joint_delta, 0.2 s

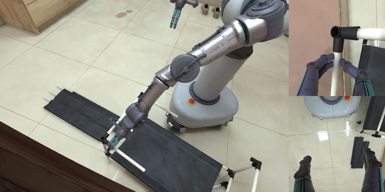R joints 134 -4 49 104 -43 -49 -18, 276 15 645, 0 0 -100, 0 100 0, 83, tips 0 -50 96, 8 49 97, -8 49 97. L joints 56 28 -27 28 61 -3 16, 328 538 379, 31 58 -76, -13 -76 -63, 5, tips 0 8 95, 8 -8 97, -8 -8 97. Torso joints 13. Camera 187 702 1001, 15 -57 -81, -93 -36 8

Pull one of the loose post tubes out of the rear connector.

R500500500499500500500500 L508532622514450537432495t500472478i500525484m500523485
